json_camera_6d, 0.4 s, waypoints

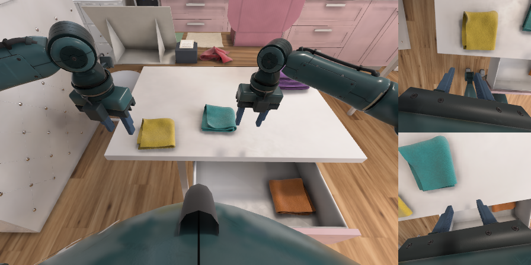R 155 -35 546, -7 66 75, 100 6 4, 55. L -202 -12 447, 0 60 80, 99 14 -10, 46. Base. Head 0 49. Camera 1289, 0 -66 -75
{"right": {"position": [0.155, -0.035, 0.546], "rotation": [0.023, -0.750, 0.661, 0.997, 0.063, 0.036], "gripper": 0.055}, "left": {"position": [-0.202, -0.012, 0.447], "rotation": [0.172, -0.790, 0.589, 0.985, 0.137, -0.103], "gripper": 0.046}, "base": [0.000, 0.000, 0.000], "head": [-0.002, 0.852]}

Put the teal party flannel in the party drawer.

{"right": {"position": [0.129, -0.091, 0.641], "rotation": [0.039, -0.754, 0.655, 0.979, 0.160, 0.126], "gripper": 0.057}, "left": {"position": [-0.202, -0.012, 0.447], "rotation": [0.172, -0.789, 0.590, 0.985, 0.138, -0.102], "gripper": 0.046}, "base": [0.000, 0.000, 0.000], "head": [-0.001, 0.852]}
